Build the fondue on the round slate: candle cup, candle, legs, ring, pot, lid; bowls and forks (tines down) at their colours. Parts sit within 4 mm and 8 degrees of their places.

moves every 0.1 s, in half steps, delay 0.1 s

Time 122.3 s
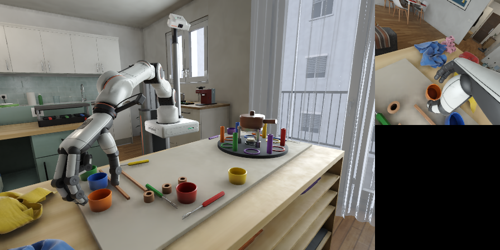C512 R442564361515598490447499415068t522522677i534611678m509611678r486557594l469556584e456486500

R502516504t500502500i500495500m500495500
R502514504t500497500i500497500m500496500
R500510504t500501499i499499499m500498499r500500499
Rt500507499i499497500m500497499r500500496l501501497
R500496502t501514498i499494499m500494498l501501496
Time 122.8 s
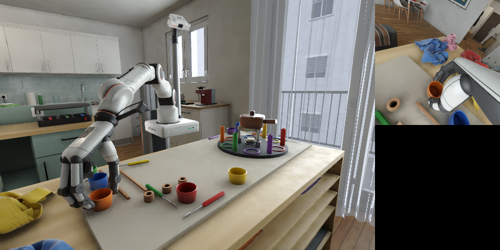C512 R442570361515598490447499415052t522528676i534601678m509601678r486557594l469556584e456487499

Rt501512499r500500496
Ri500493499m499493499r500500496l501501497
Rt500511498r500500496l501501497
Rr500501496l501501497
Rt500510498i499495499m500495498r500501496l500501497
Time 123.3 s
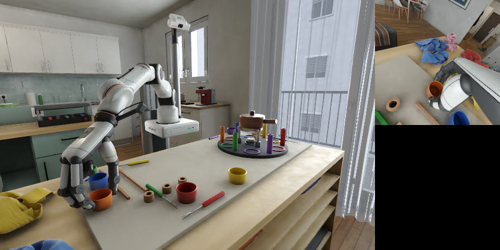C512 R442570361515598490447499416048t522531677i534600678m509600678r486557587l470557579e456487499

Rt500509498i499496499r500501496l500501497
R500488504t500507499i500497499m500496499r500501496l500501497
R502470504l500501497
R511460517502502500500t500510498i500496499r499502498
R528462540502504502500t501511498i499495499m500495498r499502498
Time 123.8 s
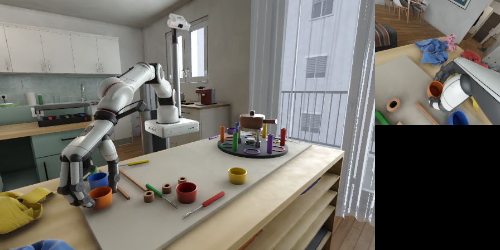C512 R442567362515598490446499416048t522530676i534600678m509600678r486559581l469559574e456486500

R547472565500508502500t501512498m500494498l500500499
R562470581500510500500i499494499r500502499
R571470594502512500500
R573472598502514500500
R573474600502516500500
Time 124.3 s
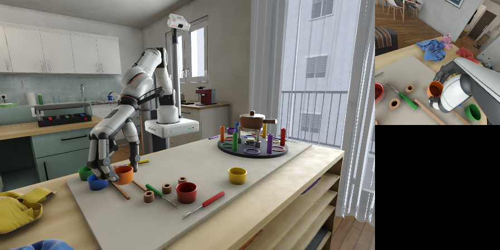C512 R455559378514598488440499420048t522531676i534599678m509600677r486561580l469559572e463464513

R573474600504516500500
R575474600504518500500
R575474602504520500500
R575474600504520500500
R575474602504520498500
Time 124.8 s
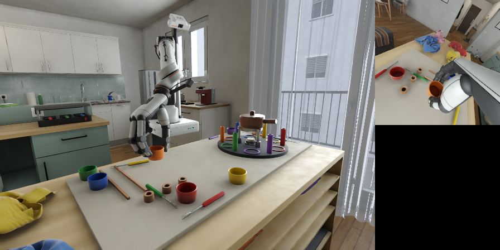C512 R474553404512598485427498431048t522531676i534599678m509600677r486562580l469559572e472447532

R575476600504520498500
R575474602504522500500
R575474600504522500500
R573476598504522498500
R575476600504522498500
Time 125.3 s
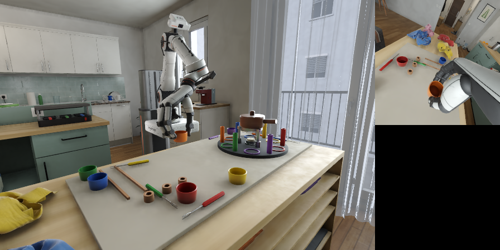C512 R494546431509598483415499447048t522531676i534599678m509600677r486562580l469559572e478439549

R575474598504520500500
R575474600504520500500
R575474600504520498500
R573476598506520498500
R575476600506520498500
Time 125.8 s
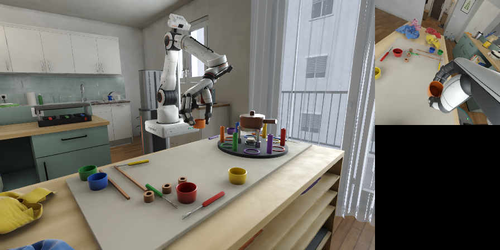C512 R514539457506598481406499465048t522531676i534599678m509600677r486562580l469559572e482436560

R573476598504518498500
R575476598504516498500
R577484598504516498500
R579500594504516498500
R580524586504514498500
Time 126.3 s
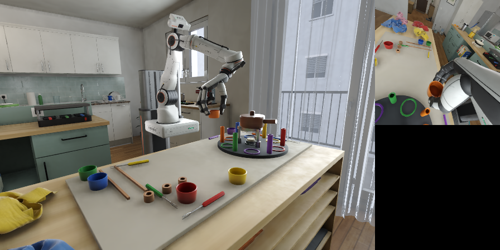C512 R534533483504598481402500482048t522531676i534599678m509600677r486562580l469559572e487436565

R578552574502510498500
R565578552502506498500
R552594531
R536590510504500498500
R522576501
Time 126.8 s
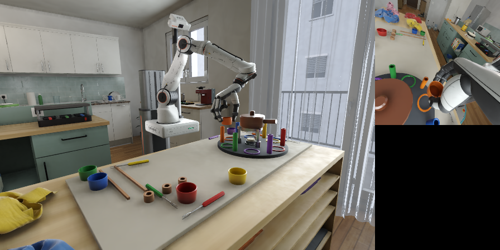C512 R553549500502598481400500490048t522531676i534599678m509600677r486562580l469559572e502442562

R512554497
R506538496
R502524496
hold
hold
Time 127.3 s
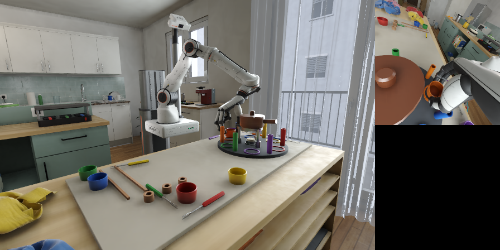C512 R557563499502598482400500490048t522531676i534599678m509600677r486562580l469559572e510447558

hold
hold
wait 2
R496498500
R494498500
hold
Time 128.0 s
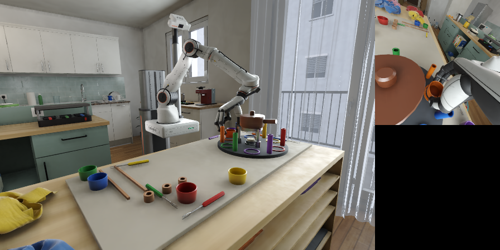C512 R557563499503598482401501490048t522531676i534599678m509600677r486562580l469559572e510447558

hold
R498500500
hold
R498502500
R496506498502500502500
R496508498
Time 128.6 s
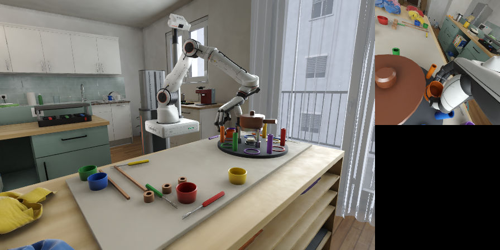C512 R557564499503598482401501490048t522531676i534599678m509600677r486562580l469559572e510447558

R498508498
R498508500
R496510502
hold
R498500500
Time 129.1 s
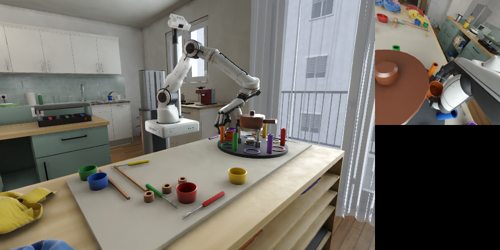C512 R557567499501599483401500490048t522531676i534599678m509600677r486562580l469559572e511449557

R498498500
hold
Rt500509499i499495499m500495499
Rt500503500i500498500m500498500
R498496500t500499500i500501500m500501500
Rt500499500
R498496500t500499500i500502500m500502500
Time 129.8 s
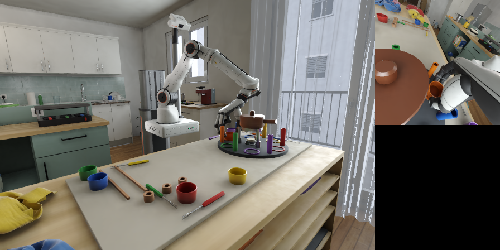C512 R557567499502599483401500490050t522529677i534600678m509601678r486562580l469559572e511449557

R496482500t500498500i500503500m500503500
R496466502t500495500i500506500m500506500r500499501l500499501
R490452505t500490500i500511500m500511500r500497504l501498505
R481442509t500490500i500512500m500512500r500495506l500498504
R460434506500502498500r500498508l501498508
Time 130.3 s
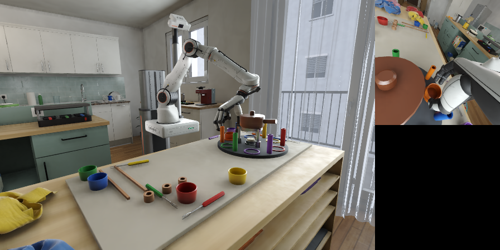C512 R556561499502599483401500490063t521524677i534607678m509608678r486560581l469558574e508447559

R436428497r500499505l501499505
R413442473500502498500r500500504l501500504
R398458453500502498500i500501500r500500503l500500502
R395480440500502498500r500500503l500500502
R393492432r500500503l500500502
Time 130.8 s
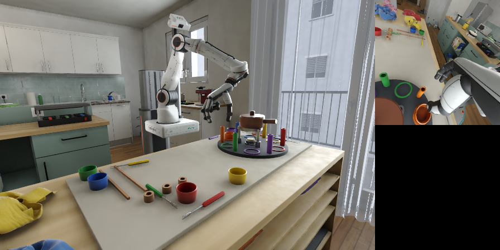C512 R538545495504599483400503491078t521517676i534616678m509616678r486557590l469556582e491437564

R396502428498504500500r500500503l501500502
R396508424498504498500
R398510424498504498500l501499501
R396510424498504498500
R398510428498504500500
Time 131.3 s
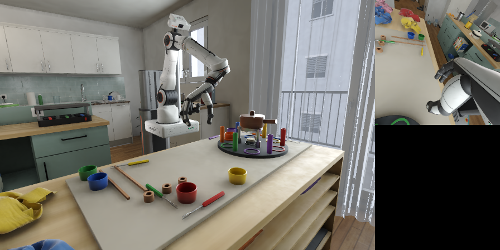C512 R511546475508598483400506493078t521517677i534616678m509616678r486557594l470556584e480435563

R398508426498504500500
R400508425498504498500
R398510424498504498500
R396512424496504498500
R398510426496504498500
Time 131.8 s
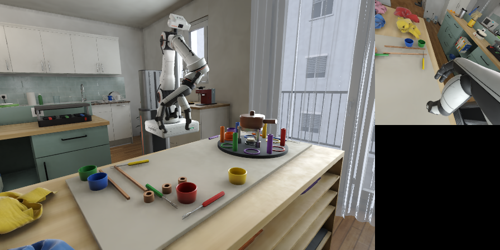C512 R484548456510598484401510496078t521517677i534616678m509616678r486557594l470555585e475436557

R400510427498502498500
R396510424498502498500
R398510424496504498500
R398510426496504498500
R400510427
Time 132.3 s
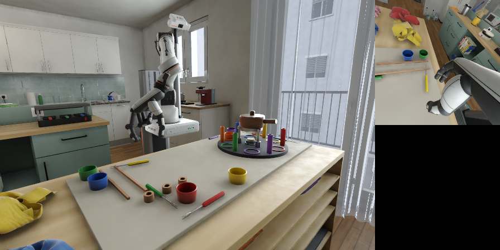C512 R457551436514598483401514498078t521517677i534616678m509616678r486557594l470555585e469440544

R400510427498504500500
R400510427496504498500
R400514427
R404518429496502500500
R411522435498502500500
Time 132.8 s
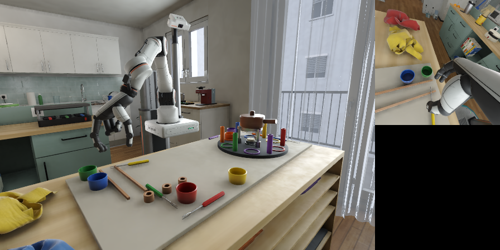C512 R430553416516597482401516500078t521517677i534616678m509616678r486557594l470555585e460450528

R427524448498502500500
R446526461
R467526476
R483524487
R492514496
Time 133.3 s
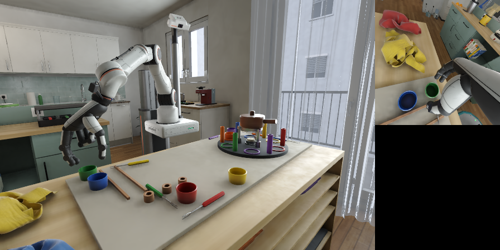C512 R412560403517597483401517501078t521517677i534616678m509616678r486557594l470555585e453462516

R498504500
hold
R502498502
hold
hold
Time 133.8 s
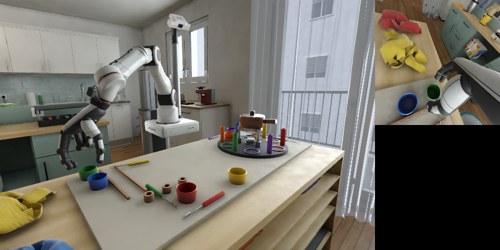C512 R411562402516597482401517501078t521517677i534616678m509616678r486557594l470555585e452463515

hold
R504496504
hold
hold
hold
R502512504t500503500i500498500m500498500
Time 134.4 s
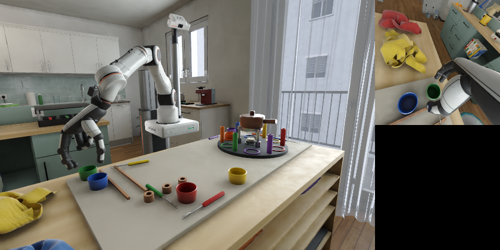C512 R412562403516597482401516501078t521517677i534616678m509616678r486557594l470555585e452462515

R502522504t500508500i500492500m500492500
R502526504t500512500i500488500m500488500
R502522504498500498500t500511500i500488500m500488500
R502518504t500499500i500500501m500499500
R500512504500502500500t500503500i500499500m500499500r500500499l500500499
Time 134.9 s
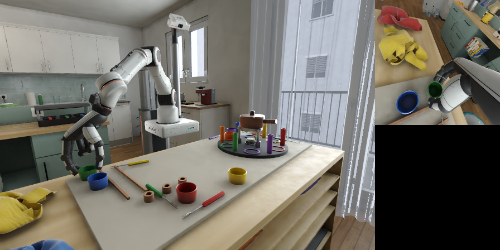C512 R412568403517597481402517501054t521529677i534604678m509604678r486557594l470555585e452464514

Rt500508499i499496499m500496499r500500496l500500496
R500500502t501514498i499492499m500493499l501500496
Rr500500496l501501496
Rt501511498i500493499m500494499r500500496l501501496
Rr500500496
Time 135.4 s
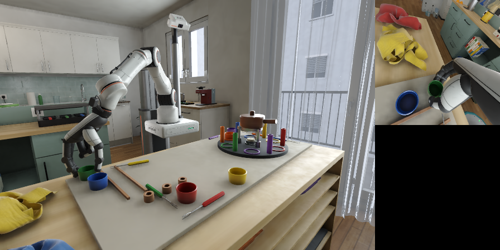C512 R412569403517597481401517502050t521532676i533603678m509602678r486557589l470556580e452465513

Ri500492499r500501496l500501497
Ri499493499r499501496l500501497
Rr499501496l500501497
R502494502
R502478502500498500500r500501497l500501497
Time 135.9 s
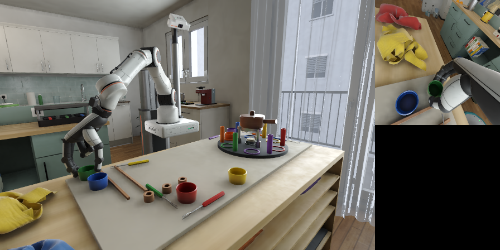C512 R412569403517597481401517502049t521532676i534602678m509601678r486558583l470558575e452465513

R506460504
R523454515498496500500
R549458529500490500500r499502499l500501499
R576470544500486500500
R595480555500482500500
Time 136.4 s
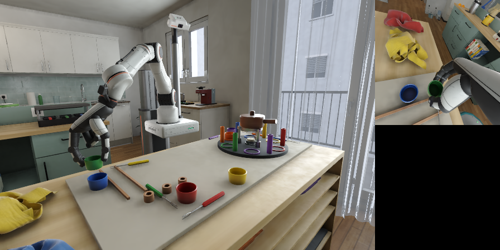C512 R419560407517597482402517496049t521532676i534602678m509601678r486559580l469559572e454458519

R607490560500478500500r500502499
R609494560502476500500
R611498562502474498500
R611498562502472498500
R609498560502472498500
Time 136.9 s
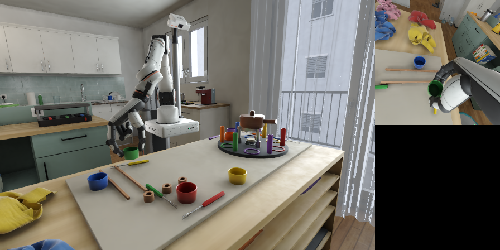C512 R448559422520597486405516475049t521532676i534602678m509601678r486561579l469560572e464445534

R611498560502470498500
R609498560502468498500
R607500560500468498500
R607500558500470498500
R611500560502470498500
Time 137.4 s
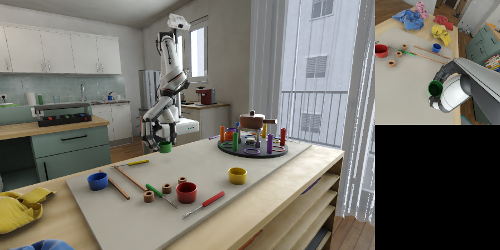C512 R479559438523597492415516449049t521532676i534602678m509601678r486561579l469560572e471438548

R609500558502470498500
R611500558502468498500
R609500556502470496500
R609500556502472496500
R611502554502474498500
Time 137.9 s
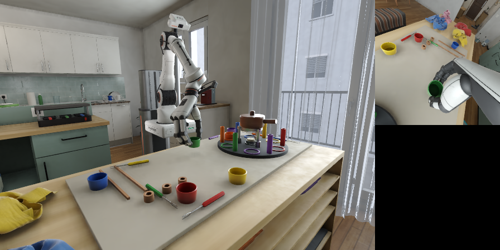C512 R509560454524597499432516428049t521532676i534602678m509601678r486561579l469560572e475435558

R611504550502476498500
R608508544502478496500
R602510539502482496500
R587508529502486498500
R569506520502490498500
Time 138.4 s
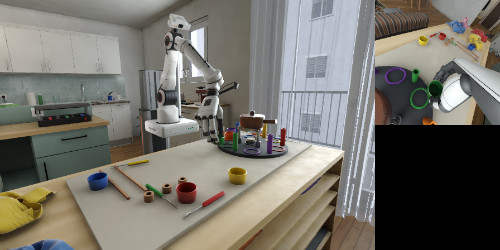C512 R538562466524597504447516417049t521532676i534602678m509601678r486561579l469560572e481436560

R547506513
R530504508500498496500
R514502503500498498500
hold
R498498500500500498500
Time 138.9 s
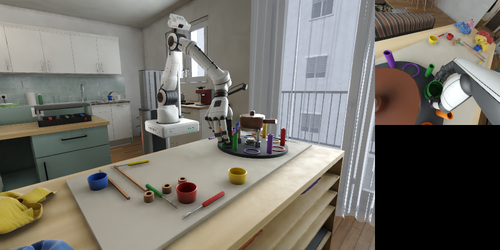C512 R547563469524597505450517415049t521532676i534602678m509601678r486561579l469560572e486438558

hold
hold
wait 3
R496498500
hold
hold
